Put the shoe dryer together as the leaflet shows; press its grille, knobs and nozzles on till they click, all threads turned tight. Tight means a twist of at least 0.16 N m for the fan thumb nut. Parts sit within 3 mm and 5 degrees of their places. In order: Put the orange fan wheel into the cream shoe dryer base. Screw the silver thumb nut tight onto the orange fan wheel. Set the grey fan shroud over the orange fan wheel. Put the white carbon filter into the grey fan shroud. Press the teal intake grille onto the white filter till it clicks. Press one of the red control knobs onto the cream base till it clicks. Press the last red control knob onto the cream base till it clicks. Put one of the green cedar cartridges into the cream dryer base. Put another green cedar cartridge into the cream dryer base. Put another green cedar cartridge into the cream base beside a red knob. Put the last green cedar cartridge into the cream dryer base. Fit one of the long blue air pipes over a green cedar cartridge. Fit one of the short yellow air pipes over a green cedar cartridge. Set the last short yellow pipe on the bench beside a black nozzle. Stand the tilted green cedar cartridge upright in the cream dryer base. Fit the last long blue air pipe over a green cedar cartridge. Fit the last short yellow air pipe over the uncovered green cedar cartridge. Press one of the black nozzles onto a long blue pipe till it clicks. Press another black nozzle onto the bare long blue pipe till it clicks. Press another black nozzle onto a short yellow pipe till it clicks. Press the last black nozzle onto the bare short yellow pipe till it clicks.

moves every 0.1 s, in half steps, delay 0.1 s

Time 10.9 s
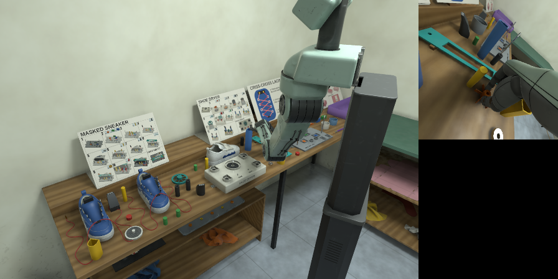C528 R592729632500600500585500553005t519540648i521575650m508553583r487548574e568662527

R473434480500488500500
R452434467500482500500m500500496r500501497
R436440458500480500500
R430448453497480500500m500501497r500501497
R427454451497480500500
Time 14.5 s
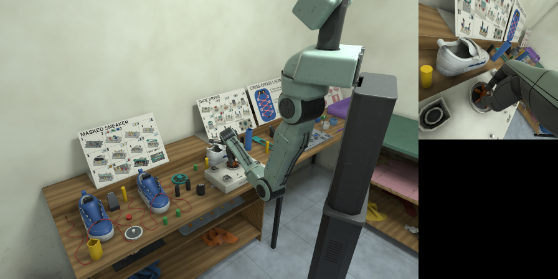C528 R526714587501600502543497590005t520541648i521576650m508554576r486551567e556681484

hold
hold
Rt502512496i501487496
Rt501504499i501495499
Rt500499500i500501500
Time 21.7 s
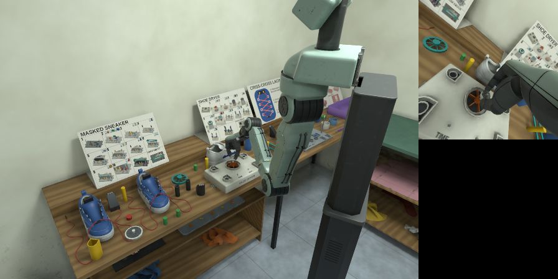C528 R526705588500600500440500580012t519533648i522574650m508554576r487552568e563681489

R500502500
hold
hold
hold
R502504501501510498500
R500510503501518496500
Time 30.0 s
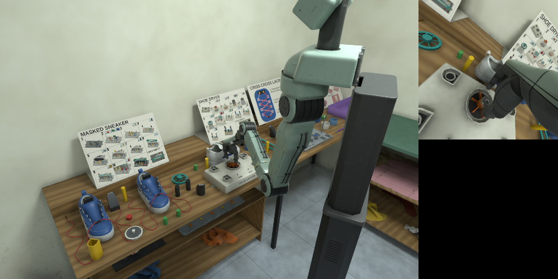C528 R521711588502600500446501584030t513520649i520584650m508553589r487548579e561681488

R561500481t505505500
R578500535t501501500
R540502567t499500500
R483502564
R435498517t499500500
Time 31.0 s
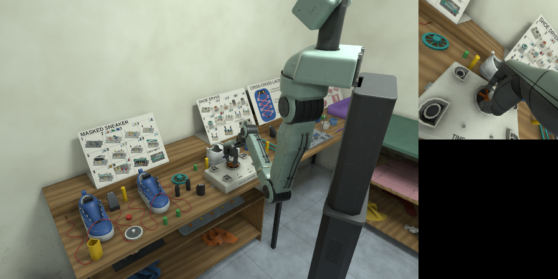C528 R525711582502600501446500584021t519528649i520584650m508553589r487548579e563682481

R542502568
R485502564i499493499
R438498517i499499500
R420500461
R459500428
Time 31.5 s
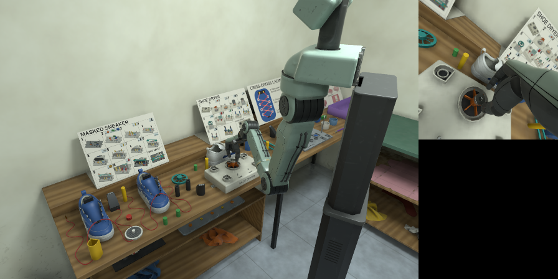C528 R525711593502600500446501584024t506525648i520584650m508553589r487548579e562680491

R509498427t517509501
R558498478t506505500
R576500531t501501500
R532502541
R474502518i500492499
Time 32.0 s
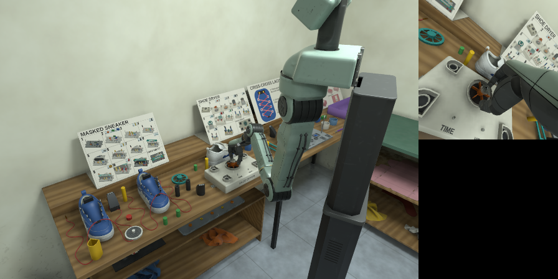C528 R532711587502600501446500584022t520528649i519587651m508553589r487548579e564682483

R463498503i500498499
hold
hold
hold
hold
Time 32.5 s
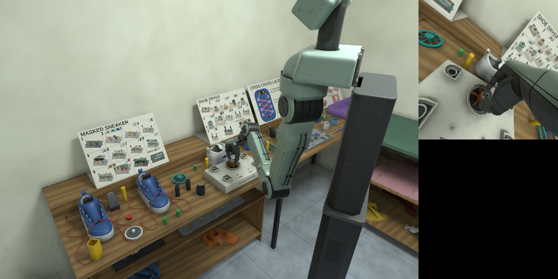C528 R526711588502600500446501584021t520528649i520584650m508553589r487548579e563681485

R498500499
R500500497500504500500t499504500i500498500
R504500498500512500500t499505500i500496501
R506500499500516500500t500505500
R504500501500516500500t500505500i501495500
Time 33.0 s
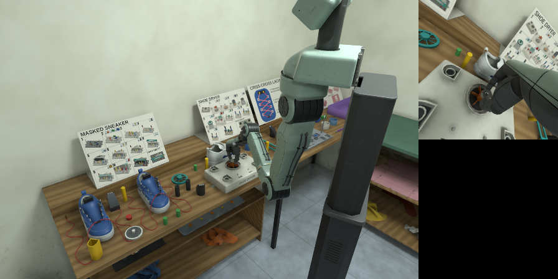C528 R527711588502600500451501587016t519532649i520582650m508553589r487548579e563682485

R500500500500516500500t500505500i501493500
R498500499500518500500t500500499i501493500
R500500500500514500500t501507498i501493498
R500500500500508500500t503521494i503480493m500500497r500500497
R498500499500506500500t504534488i505468486m500500496r500500496
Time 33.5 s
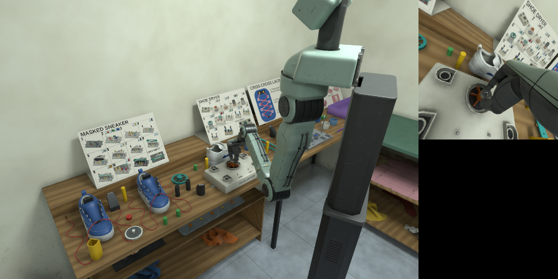C528 R527711588501600500464501593012t519534649i521577651m508553589r487548579e563682483

Rt505535487i506467486
Rt504529490i500473489m500500496r500500497
Rt511529489i494471487m500500496r500500497
Rt513534487i502467485m500500496r500500497
R506498502t512537485i507466485m500500496r500500497
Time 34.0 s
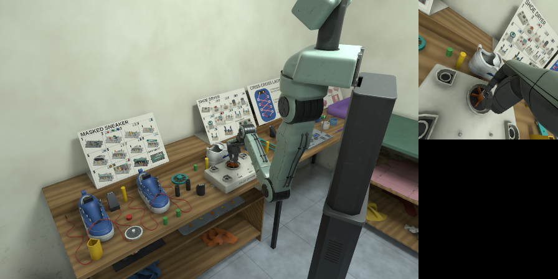C528 R527712588502600500466501594009t515536648i521575650m508553582r487549574e562682483

R504498501500506500500m500500496r500501497
R504498501501518498500r500501497
R504498501501528498500t510537485m500501497r500501497
R504498501500534500500
R506498499500534500500m500501498r500501498
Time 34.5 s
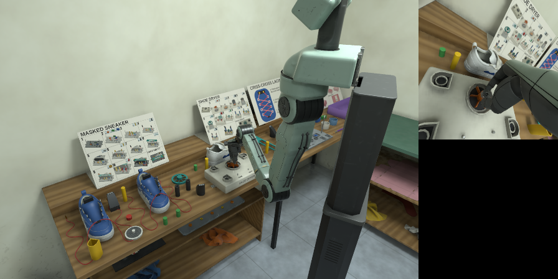C528 R527711588502600499480501598010t517536648i521575650m508553577r487550569e562682482

R506498499501532498500
R506498499501530498500t511537485r499502499
R506498499500526500500
R506498499500520500500
hold
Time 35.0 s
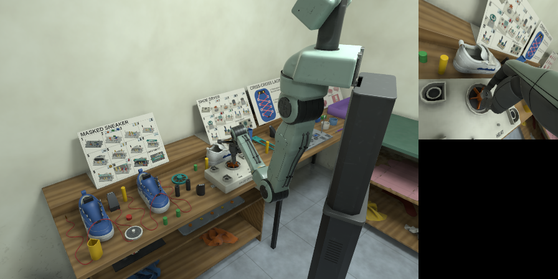C528 R528711588501600499507501600010t518536648i521575650m508554576r486552567e560682482

hold
hold
hold
hold
hold
hold
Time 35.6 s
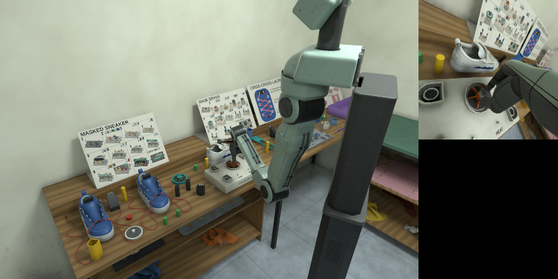C528 R529711587502600499509501600009t520537648i521574650m508554576r486552567e560682482

Rt504519494i503483494
Rt501500500i500499500
Rt500499500i500501500
R496498502500498500500
R495500504500486500500t501500500
R494500505500472500500i500501500
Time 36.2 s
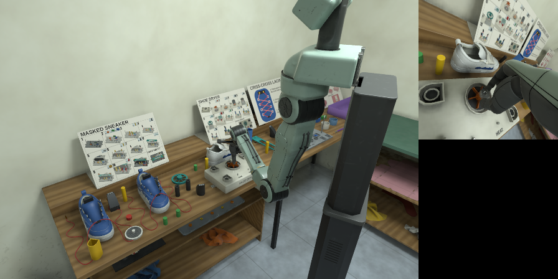C528 R528711588502600499507501600013t519533649i521577650m508554576r486552567e560682482

R495500504500466500500t502497500i500504500m500500501r500500501
R498500503500466500500t502494499i499509499m500500502r500498505
R499500502500468500500t501495499i499506500m500498509r500499506
R500500500499468502500m500499510r500499506
R500500500499466502500t499500500m499499509r501499506
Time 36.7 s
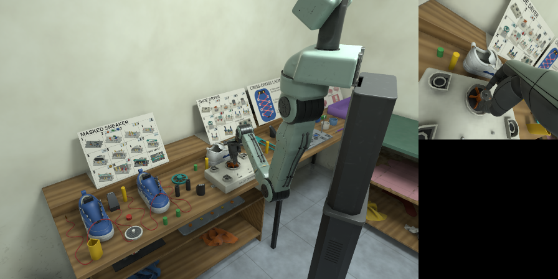C528 R527711588502600500476501597022t520527648i520584650m509552581r486551572e561682483

R498500499500466500500m499500506r501499505
R498500499500468500500m500500503r500498505
R500500500500470500500r500499503
R501500498499480502500m500501501
hold
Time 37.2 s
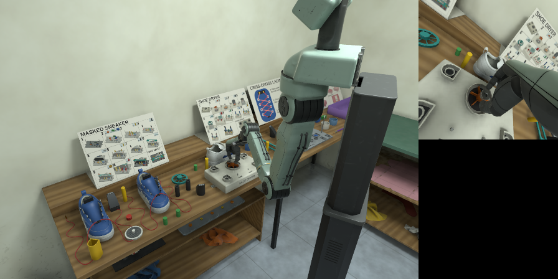C528 R527711588502600500448501585022t520527648i520584650m508552589r486548580e563681485

R500500500
hold
hold
R500500497500496500500i500498500
R499500494500492500500t500504500i501495500
R500500497500492500500
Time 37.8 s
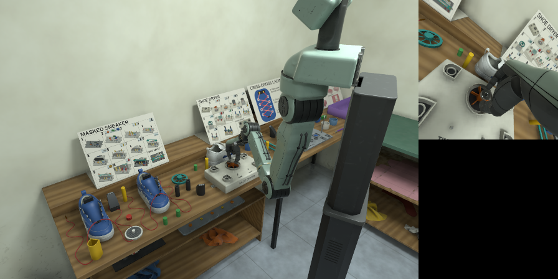C528 R527711588502600500445501584022t520527648i520584650m508553589r487548580e563681486

R498500499500492500500i500495500
R500500500500492500500t500503500i500495500
R500500500500492500500i500495500
Rt500503500i500499500
R501500498500498500500t500503501
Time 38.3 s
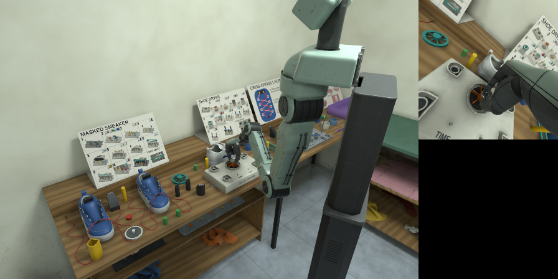C528 R527711588502600500439501579014t520532648i521578650m508553589r487548580e563681487

R501500498500498500500t500506499i501492498r500500499
Rt502519495i504477493m500500497r500500497
Rt503531488i506465486m500499496r500500496
Rt503534486i507463483
Rt503535486i506462483m500500496r500500497
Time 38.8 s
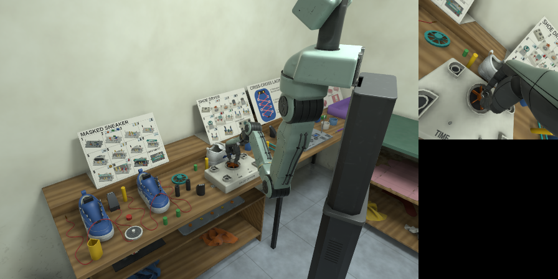C528 R527711588502600500438501578010t520535648i522576650m508553587r487549577e563681487

R498498499500502500500m500500496r500500497
R500498500500512500500m500500496r500500497
R503500500500522500500t504535486m500500496r500501497
R503500500500530500500m500500496r500501497
R503498500501532498500
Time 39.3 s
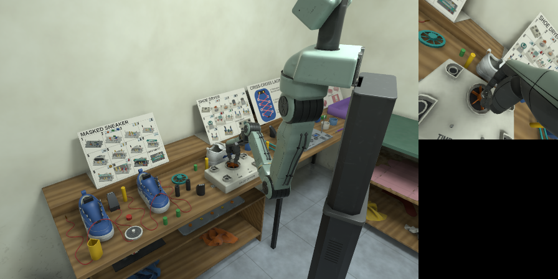C528 R527711588501600500445501584009t519535648i522575650m508552581r487549572e563681485

R504498501501532498500t507535486i506463483m500500497r500501497
R504500501500532500500
R507498500500528500500t511535486m500501498r500501498
R507498500500522497500
R507498500500514497500t514535486m500501499r500501499
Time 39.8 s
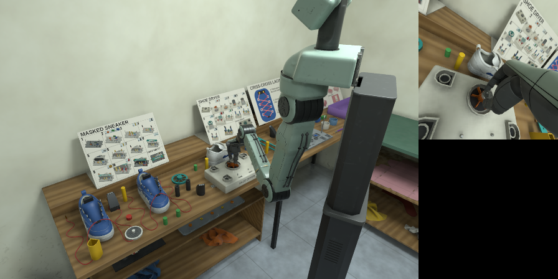C528 R526711588501600500471500596009t513536648i522575650m508553577r487550569e562682482

hold
Rt515536486i505464484
hold
Rt516536486
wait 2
Rt508519495i501481494
Rt499500500i500499500
Rt500499500i500501500
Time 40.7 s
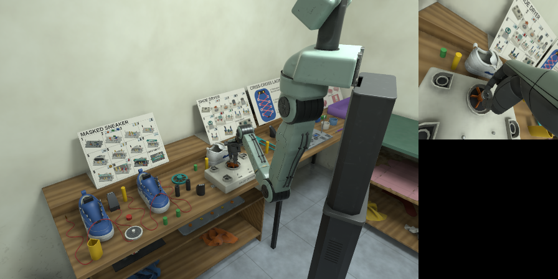C528 R527711588501600500476501597010t514535648i523575651m508554576r487551568e562682482

R507498500
Rt501499499i500499499
Rt500499500i500499500
R498494499t500495500i499503499m500500501r500500501
R498486499t503493501i498507499m500499506r500498505
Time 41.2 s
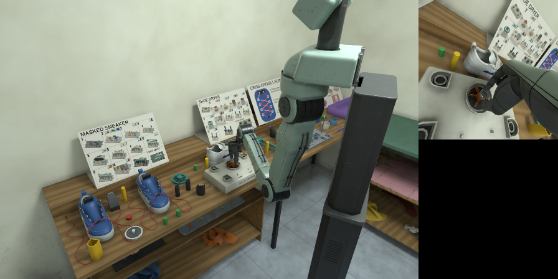C528 R528711588502600499477501597014t514533648i523578651m508554576r487551568e562682482

R503462500500504500500t504491501i497512499m500500507r500499506
R514440501500508500500t504491501i497511500m500500507r500499506
R544440500500516500500t502490500i498510500m500500507r500499506
R577454500500524500500t501490500i499509500m500499506r500499505
R597472499500526500500t501489500i500510500r500499504
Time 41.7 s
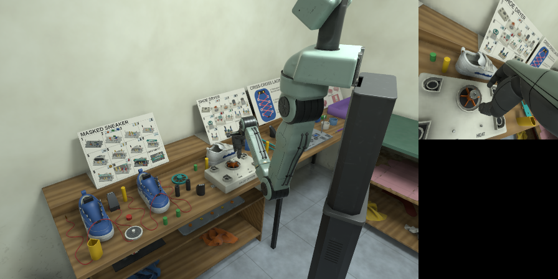C528 R534699588502600500486500599034t518520649i520593650m508553586r487549576e562681485

R604484500498526499500t501489500i500511500m500500502
R606490501498528499500t501489500i500511500
R605492503500528500500t501489500i500511500r500500501
R604492500500526500500t500488500i500511500
R604492500498526499500t500489500i500510500
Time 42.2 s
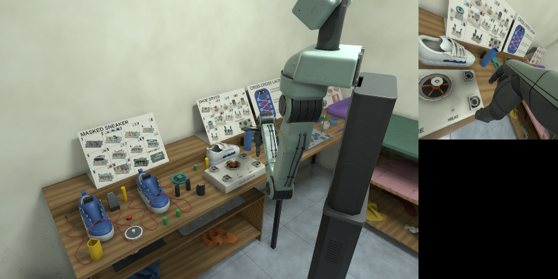C528 R563695588500600500512500599060t520503649i519610650m508553589r487549580e566682484

R606492501500528497500
R606492501500528497500i500502500
R606492501500528497500
R606492501501528498500
R604490500501528498500
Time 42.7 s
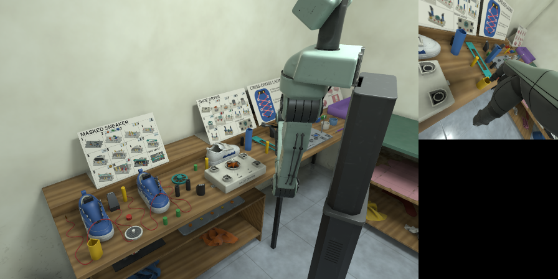C528 R593692588500600499538501593073t520494649i519618650m508553589r487549580e572681487

R604490500500526497500
R606492501500526497500
R606490501501528498500
R606490501501528498500
R604492500500528497500
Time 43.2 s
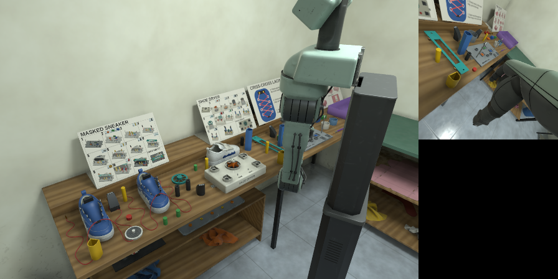C528 R622690588500600500561501580073t520494649i519618650m508553589r487549580e579679493

R604490500500528497500
R606490501501526498500
R605490503501526498500
R603490501500528497500
R604490500500528497500
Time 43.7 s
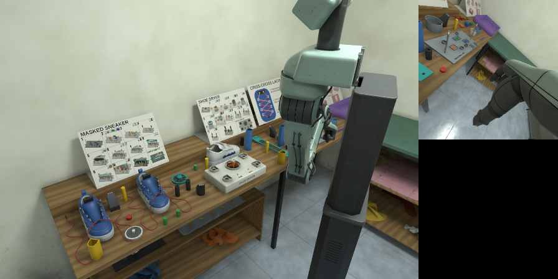C528 R651687588500600499579501561073t520494649i519618650m508553589r487549580e591674502

R604492500501528498500
R606494501501528498500
R605494503501526498500
R605496503501526498500
R603498501500528497500
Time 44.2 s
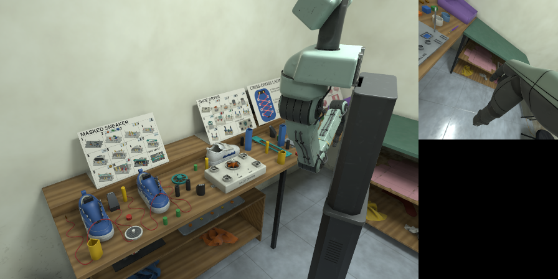C528 R681685588499600500592501538073t520494649i519618650m508553589r487549580e605664510

R604498500501528496500
R603498501502526497500
R586498501501522498500
R566498501500516497500
R534500500501510496500
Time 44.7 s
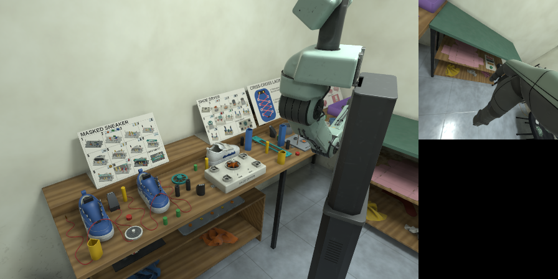C528 R708685588499600499599501515073t520494649i519618650m508553589r487549580e620650518

R509498502
hold
hold
R499502502
hold
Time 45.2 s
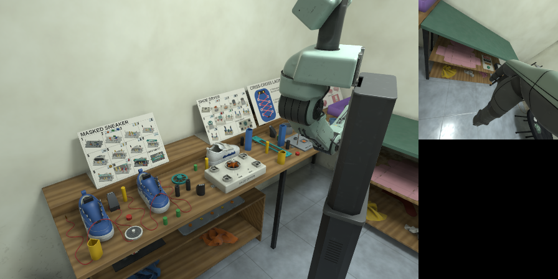C528 R710685588500600500599500513073t520494649i519618650m508553589r487549580e622647519

hold
R499500502
hold
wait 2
B500500501
B500500506
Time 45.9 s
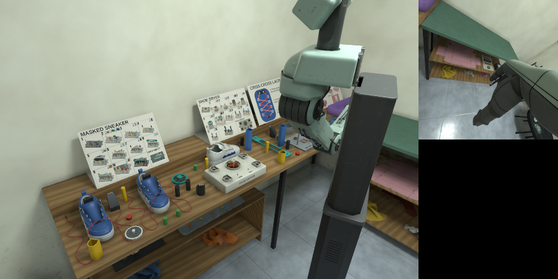C528 R710685588501600500599499513073t520494649i519618650m508553589r487549580e622647519

B500500512
B500500518
B500500524
R499500502 B500500530
B500500535
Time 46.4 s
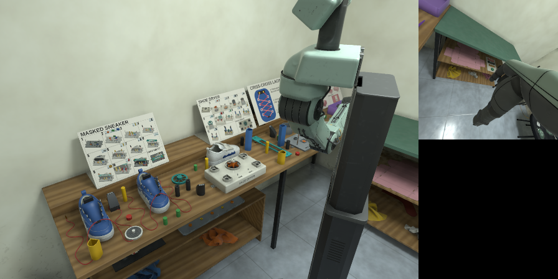C528 R701685596500600500598500519073t520494649i519618650m508553589r487549580e619647521

R497500500 B500500539
B500500544
B500500549
R500498500500498500500 B500500554
B500500557
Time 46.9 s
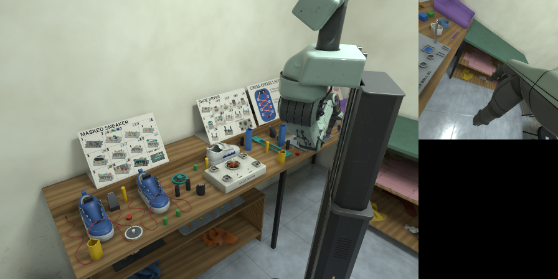C528 R675686614500600500593500536073t520494649i519618650m508553589r487549580e607647526

R498500499500500500500 B500500560
R498500499 B500500562
B500500565
B500500566
B500500567
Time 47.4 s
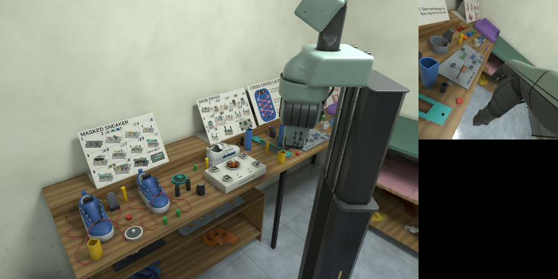C528 R634685631500600500582500557073t520494649i519618650m508553589r487549580e589647529

B500500568
B500500568
B500500567
B500500566
B500500565
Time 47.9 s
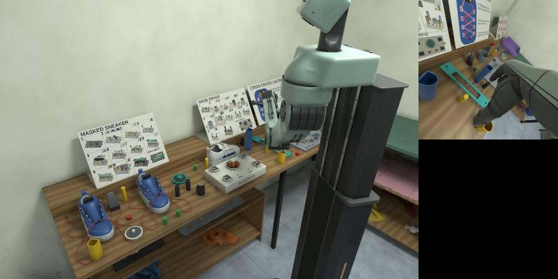C528 R586685637500600500564500577073t520494649i519618650m508553589r487549580e569647528

B500500562
B500500560
B500500557
B500500553
B500500549
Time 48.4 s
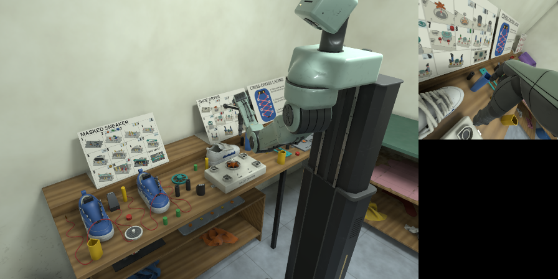C528 R543685632500600500545500589073t520494649i519618650m508553589r487549580e552647522

B500500544
B500500539
B500500534
R502500501 B500500529
B500500524
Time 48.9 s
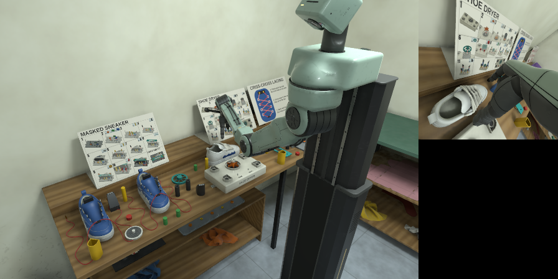C528 R516685624500600500530500595073t520494649i519618650m508553589r487549580e541647515

B500500518
R503500500 B500500511
B500500505
B498500501
R502498501 B494500500
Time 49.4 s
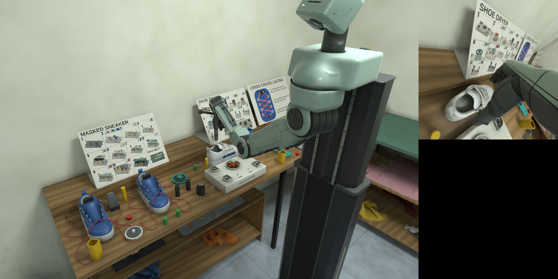C528 R508686620500600500526500597073t520494649i519618650m508553589r487549580e538647513

B488500499
B482500499
B477500500
B472500500
R500500500 B467500500
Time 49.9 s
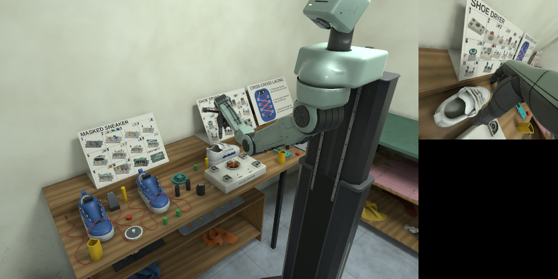C528 R515685626500600500526500597073t520494649i519618650m508553589r487549580e544647518

B463500500
B458500500
B453500500
B450500500
B447500500
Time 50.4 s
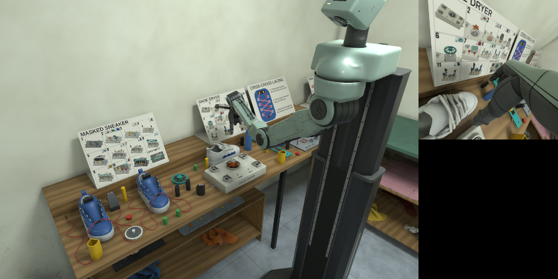C528 R533685640500600500526500597073t520494649i519618650m508553589r487549580e561647531

B443500500
B441500500
B439500500
B437500500
B436500500
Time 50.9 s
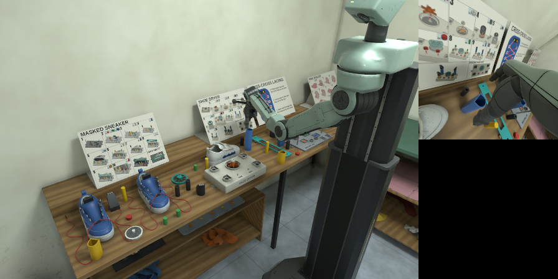C528 R559685660500600500526500597073t520494649i519618650m508553589r487549580e587647550

B436500500
B436500500
B436500500
B437500500
B438500500
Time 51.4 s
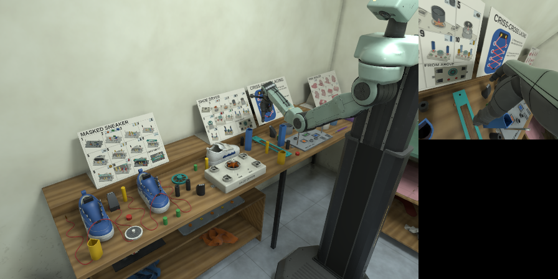C528 R588685682500600500526500597073t520494649i519618650m508553589r487549580e615647572

B440500500
B443500501
B445500501
B448500500
B452500500
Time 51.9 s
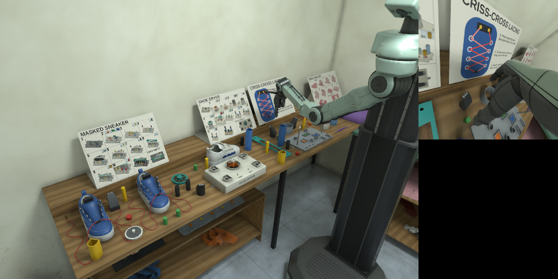C528 R613685702500600500526500597073t520494649i519618650m508553589r487549580e641647592

B456500500
B461500500
B465500500
B470500500
B475500500
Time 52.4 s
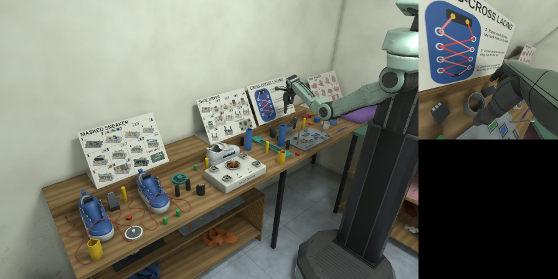C528 R631685715500600500525500597073t520494649i519618650m508553589r487549580e660647607

B480500500
B485500500
B491500500
hold
hold
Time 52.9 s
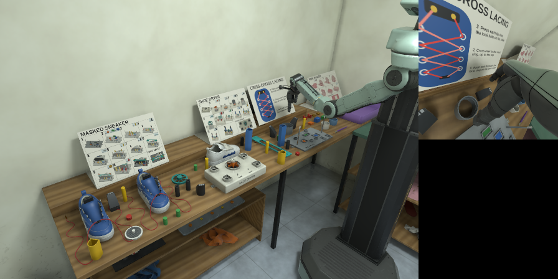C528 R638685721500600500525500597073t520494649i519618650m508553589r487549580e668647613

hold
hold
hold
hold
R500510500e500510500
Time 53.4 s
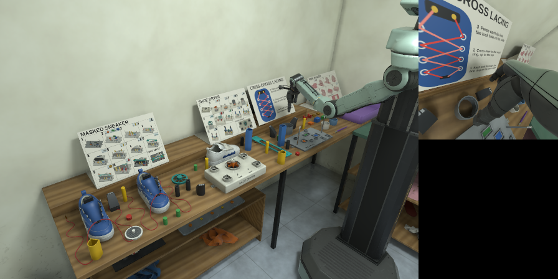C528 R638685720500600500526500597073t520494649i519618650m508553589r487549580e668647613

R498526499e500526500
R500540500e500538500
R500548500e501544498
R500550500e501544498
R501544498e501542498
